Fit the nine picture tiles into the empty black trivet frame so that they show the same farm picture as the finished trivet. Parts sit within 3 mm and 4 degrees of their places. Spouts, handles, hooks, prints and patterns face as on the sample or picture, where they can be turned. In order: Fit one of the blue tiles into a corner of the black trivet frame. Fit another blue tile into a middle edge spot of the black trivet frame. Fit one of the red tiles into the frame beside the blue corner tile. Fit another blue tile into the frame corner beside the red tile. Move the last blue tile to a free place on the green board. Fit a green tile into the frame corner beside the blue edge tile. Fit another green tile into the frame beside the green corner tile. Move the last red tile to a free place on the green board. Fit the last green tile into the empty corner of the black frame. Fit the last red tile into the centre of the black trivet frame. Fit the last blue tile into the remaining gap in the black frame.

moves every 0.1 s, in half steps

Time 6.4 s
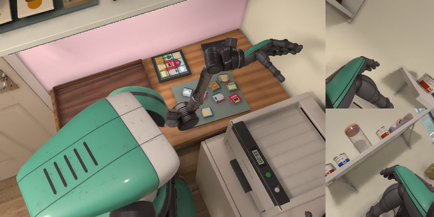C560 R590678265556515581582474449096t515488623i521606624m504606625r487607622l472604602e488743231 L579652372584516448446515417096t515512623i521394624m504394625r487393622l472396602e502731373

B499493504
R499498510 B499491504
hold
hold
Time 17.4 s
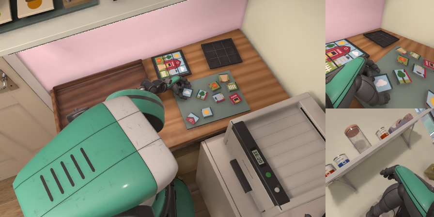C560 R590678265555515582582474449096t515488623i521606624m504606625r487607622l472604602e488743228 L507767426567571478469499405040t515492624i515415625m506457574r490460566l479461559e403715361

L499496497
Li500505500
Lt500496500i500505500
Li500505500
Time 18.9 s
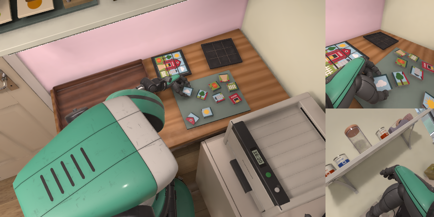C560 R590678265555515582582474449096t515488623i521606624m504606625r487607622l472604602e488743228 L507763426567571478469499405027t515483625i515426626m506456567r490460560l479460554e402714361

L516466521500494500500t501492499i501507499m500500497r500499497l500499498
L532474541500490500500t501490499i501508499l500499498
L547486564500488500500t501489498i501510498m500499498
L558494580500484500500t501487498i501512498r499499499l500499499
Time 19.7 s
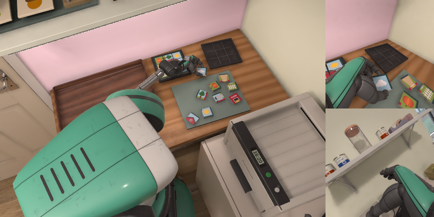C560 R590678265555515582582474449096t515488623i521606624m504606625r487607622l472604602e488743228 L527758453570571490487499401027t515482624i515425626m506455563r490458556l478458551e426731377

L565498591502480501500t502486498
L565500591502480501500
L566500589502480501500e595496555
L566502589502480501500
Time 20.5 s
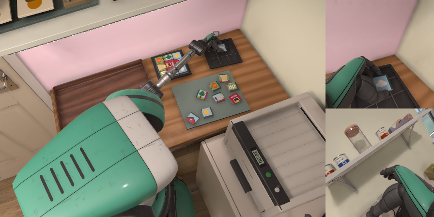C560 R590678265555515582582474449096t515488623i521606624m504606625r487607622l472604602e488743228 L555760492570571509514499401027t515483625i516426625m506455563r490457556l478458551e469726399

L550510569502484501500
L534508546502488501500
L517506525
L506506508
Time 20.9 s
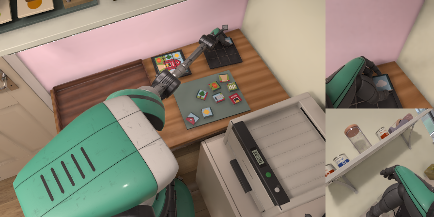C560 R590678265555515582582474449096t515488623i521606624m504606625r487607622l472604602e488743228 L563761503569571515522500402027t515483625i516426625m506455563r490457556l478458551e485716404

L501502503
hold
hold
hold
L503504499497500501500
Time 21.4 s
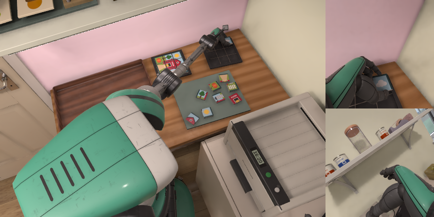C560 R590678265555515582582474449096t515488623i521606624m504606625r487607622l472604602e488743228 L563762504569571516522500402027t515483625i516426625m506455563r490457556l478458551e486716404

L504508499
L504510501
L502514501
L502514501
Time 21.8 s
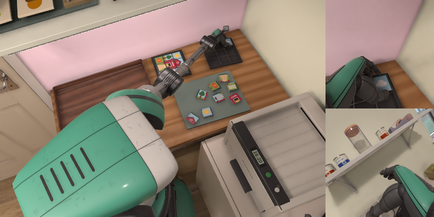C560 R590678265555515582582474449096t515488623i521606624m504606625r487607622l472604602e488743228 L564764504569571515522499402027t515483625i516426625m506455563r490457556l478458551e488714404

L500514500
L500510500
hold
L498502499
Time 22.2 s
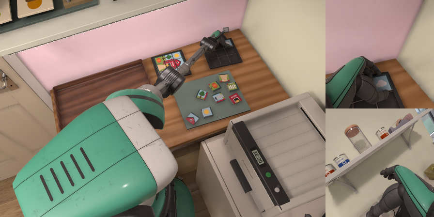C560 R590678265555515582582474449096t515488623i521606624m504606625r487607622l472604602e488743228 L564766504569571515522499402027t515483625i516426625m506455563r490457556l478458551e490712405

L498502499498500499500i501512498
hold
hold
Lt501489498i500509498
L500500500t500496500i500503500
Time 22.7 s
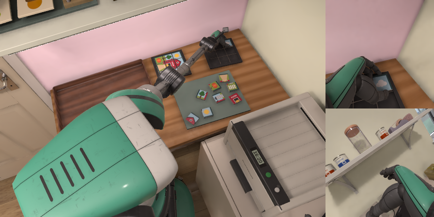C560 R590678265555515582582474449096t515488623i521606624m504606625r487607622l472604602e488743228 L564766504569571515522499402028t515483625i516426625m506455563r490457556l478458551e489712405

Lt500501500i500499500
L500500500
L500496500t500501500i500499500
L500488500t500501500i500498500
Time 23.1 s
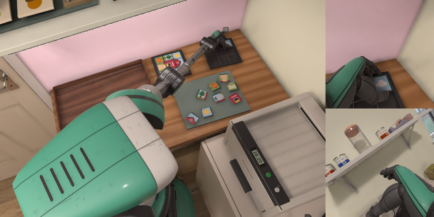C560 R590678265555515582582474449096t515488623i521606624m504606625r487607622l472604602e488743228 L564766504569571515522499402030t515485625i516424626m506455563r490457556l478458551e489713405

L500476500t500505500i500495500m500500501r500501501l500500501
L499468496500502500500t500507500i499491500m500501505r500502504l501502503
L493468485500504500500m500502507r500501503l500501503
L485472471500508500500m500502508r500502506l501502505
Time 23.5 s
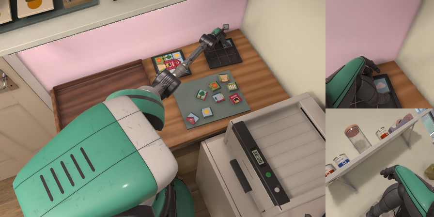C560 R590678265555515582582474449096t515488623i521606624m504606625r487607622l472604602e488743228 L563760501569571513520499402040t515492625i515416626m506456568r490458559l478460554e485716404

L474482448500512500500t500501500m500500506l500501504
L462492427503518499500m500500504r500500504l500500503e404558472
L454498414503520499500r500500502l500500502e393552468
L452498408500522500500m500500501r500500502e396540463
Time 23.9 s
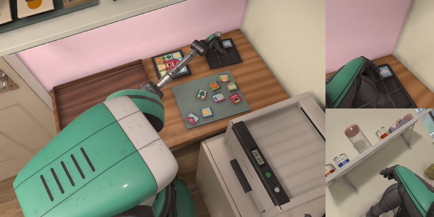C560 R590678265555515582582474449096t515488623i521606624m504606625r487607622l472604602e488743228 L556758488570571507510500401041t515492625i515415626m506457573r490459564l478460558e466728398

L451500406498522499500r500500502e403528461
L451500406500524500500r500500502l501500501
L453502407500524500500
L453502407500524500500
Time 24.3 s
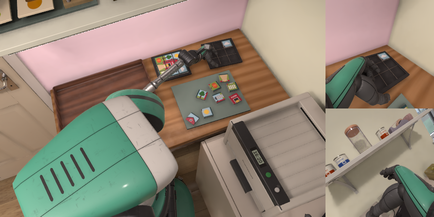C560 R590678265555515582582474449096t515488623i521606624m504606625r487607622l472604602e488743228 L544758466570571495493500400041t515492625i515415626m506457574r490460566l479461559e446732389

L450502408498522499500
L450502408499522497500
L451506406501524498500
L451508406500524500500
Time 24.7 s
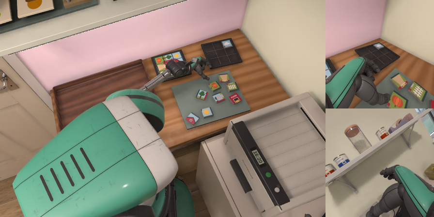C560 R590678265555515582582474449096t515488623i521606624m504606625r487607622l472604602e488743228 L533759445568571484477500403041t515492625i515415626m506457574r490460566l479461559e429731379

L453510407498522499500e421466459
L453512411498522499500e424460462
L458514421500520500500e437460467
L467512437501516498500e452464474
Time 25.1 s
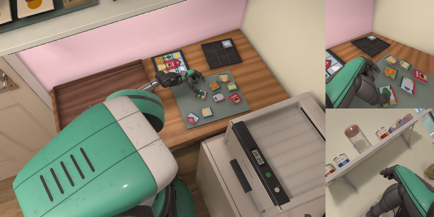C560 R590678265555515582582474449096t515488623i521606624m504606625r487607622l472604602e488743228 L523761427565572475464500407041t515492625i515415626m506457574r490460566l479461559e414724370

L481508459e469474487
L490506480498506499500e485486495
L496504492e496494501
Le497496501
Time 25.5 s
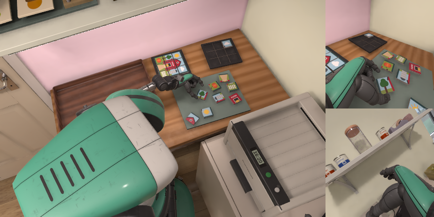C560 R590677265555515582582474449096t515488623i521606624m504606625r487607622l472604602e488743228 L521761423565571472460500408041t515492625i515415626m506457574r490460566l479461559e409721368

hold
hold
L507502498
L512506496
L515512495
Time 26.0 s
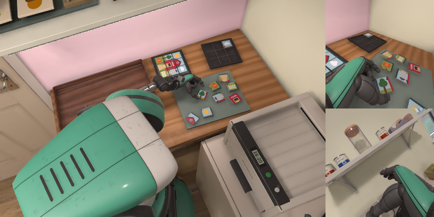C560 R590678265555515582582474449096t515488623i521606624m504606625r487607622l472604602e488743228 L522762423565571472460500408041t515492625i515415626m506457574r490460566l479461559e410722368

L514516497
L510518497
L505516498499500502500t500499500i500502500
L503512499t500497500i500504500
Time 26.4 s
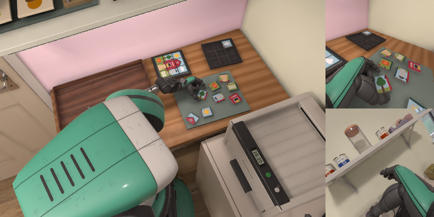C560 R590678265555515582582474449096t515488623i521606624m504606625r487607622l472604602e488743228 L524766422564571472460499408041t515492625i515415626m506457574r490460566l479461559e412724368

L500508500i500504500
Lt500497500i500505500
Lt500497500i500505500
L500500500i500505500
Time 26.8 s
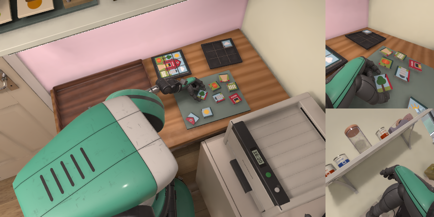C560 R590678265555515582582474449096t515488623i521606624m504606625r487607622l472604602e488743228 L524767422564571471460499408035t515489625i515421626m506457574r490460566l479461559e413724368

Lt500497500i500505500
Lt500497500i500505500
Lt500496500i500506500
Lt500500499i500502500
Lt501495499i501506499r500500499
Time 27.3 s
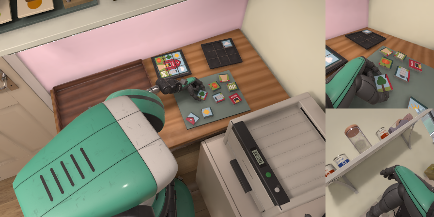C560 R590678265555515582582474449096t515488623i521606624m504606625r487607622l472604602e488743228 L524767422564571471460499408030t515487625i515426626m506457574r490460566l479461559e413724368

L500498500t501489499i501510498m500500497r500500497l500500497
L500492500t501486498i501513497
L500484500m500500497r500500497
L500476500t501485498i501514497m500500497r500500497l501500498
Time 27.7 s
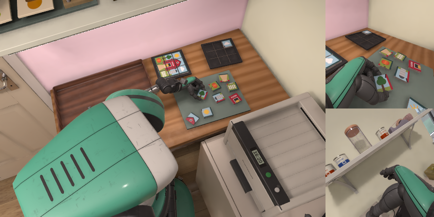C560 R590678265555515582582474449096t515488623i521606624m504606625r487607622l472604602e488743228 L524766422564571471460499408028t515485624i515428625m506456571r490460563l479461557e412724368

L501470503500498500500m500500497r500500497l501499498
L503468516500494500500m500500497r500500497l501499498
L508470531499490497500m500500497r500500497l500500498
L517480555501484498500
